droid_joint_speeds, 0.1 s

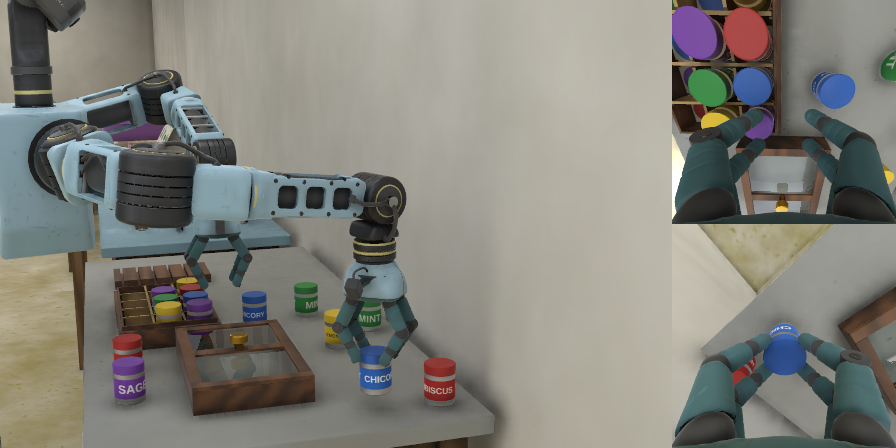R joints 108 89 -115 94 90 -82 -124, 407 -514 87, 1 0 -100, -63 78 0, 26, tips 19 -20 130, 19 22 131, -19 22 130, -19 -20 130. L joints 107 2 -107 102 -77 71 83, 337 -74 105, 0 0 -100, 98 -21 0, 42, tips 19 29 131, 19 -29 131, -19 -29 131, -19 29 131. Torso joints 682. Base. Camera -191 -1530 502, 46 87 -19, 88 -47 -1

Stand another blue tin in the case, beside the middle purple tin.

[0.10, 0.15, 0.27, 0.82, -0.06, -0.38, 0.37, 0.90, 0.002, 0.012, -0.001, 0.000, -0.016, -0.010, 0.000, -0.017, -0.010, 0.000, 0.021, -0.010, -0.16, 0.03, -0.03, -0.71, 0.05, 0.14, -0.71, 0.62, 0.000, 0.000, 0.000, 0.000, 0.000, 0.000, 0.000, 0.000, 0.000, 0.000, 0.000, 0.000, 0.000, 0.000, 0.000, 0.00]
